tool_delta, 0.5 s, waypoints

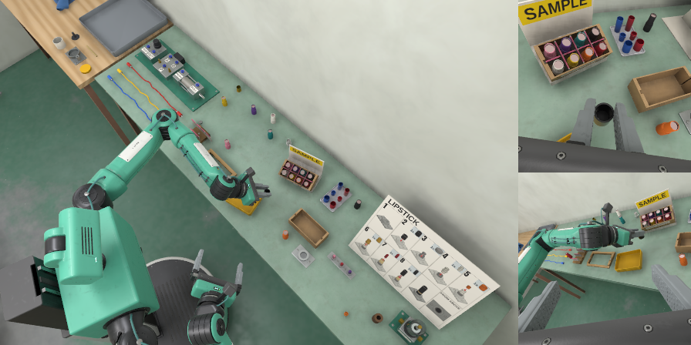R -182 1082 261, 6 43 90, 89 39 -24, 110. L -60 1335 589, 70 68 21, 30 -1 -96, 23. Base. Camera 1490, -6 89 45, 100 7 0

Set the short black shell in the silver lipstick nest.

R500501499500500500500 L458696543484500515479 B500500500
